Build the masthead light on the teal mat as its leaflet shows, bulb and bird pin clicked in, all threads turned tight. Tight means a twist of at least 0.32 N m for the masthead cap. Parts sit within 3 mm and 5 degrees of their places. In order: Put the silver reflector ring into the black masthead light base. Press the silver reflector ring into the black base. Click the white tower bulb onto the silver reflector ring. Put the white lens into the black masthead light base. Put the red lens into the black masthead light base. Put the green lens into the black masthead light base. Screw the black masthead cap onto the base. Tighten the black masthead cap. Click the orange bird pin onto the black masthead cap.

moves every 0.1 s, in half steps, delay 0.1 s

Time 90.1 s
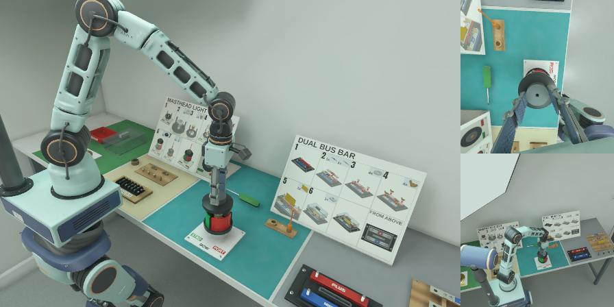C529 R499637428499600500472500404050e427516436

R500504500
hold
hold
R498500500
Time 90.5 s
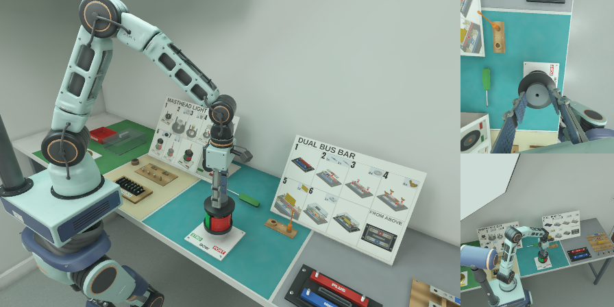C529 R499638427500600500472500404050e428517437

hold
R500500500
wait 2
R498510500
R496520498
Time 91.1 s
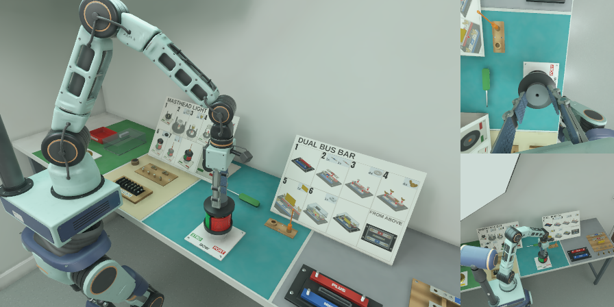C529 R499638427500600500472500404050e428517437

R496520498e509502491
R500514500e505502486
R500510500e505502490
R500510500e505502492
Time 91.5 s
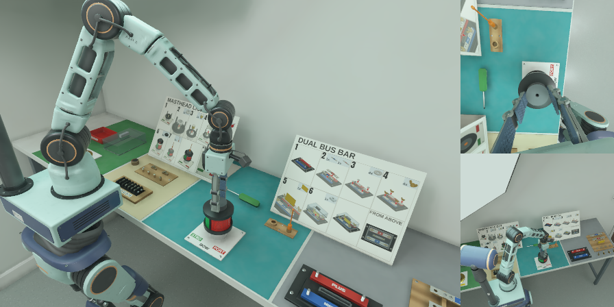C529 R499642427500600500471500404050e430518435

hold
hold
R500506500500526500500
R498506500500556500500
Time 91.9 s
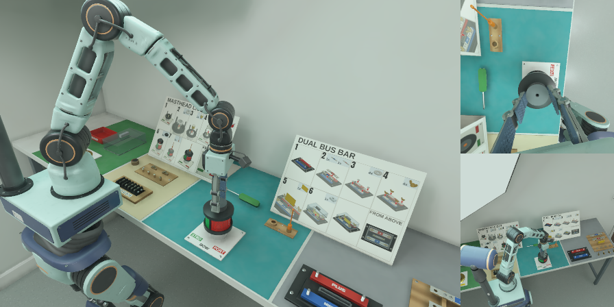C529 R499642427500600500471500404050e430518435

R498506500500584498500
R498506500500600498500
R498506500500608500500
R498506500502608500500
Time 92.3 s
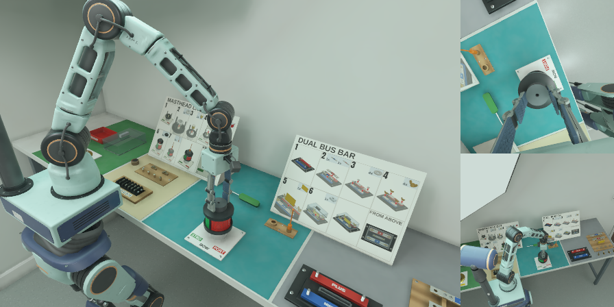C529 R499642427500600499424500434050e430518438

R498506500502610500500
R498506500500610500500
R498506500500608498500e504506530
R498506500500608498500
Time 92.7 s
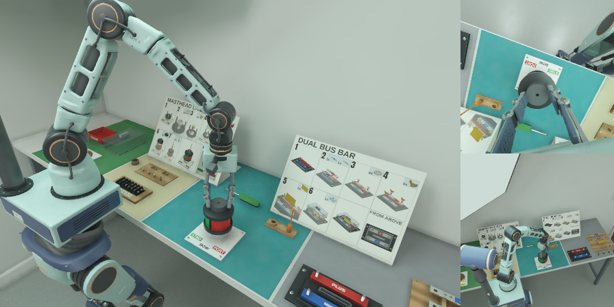C529 R499643427500600500400500509050e430519442

R500506500500608500500
R500506500498608500500
R500506500498610500500
R500506500498610500500
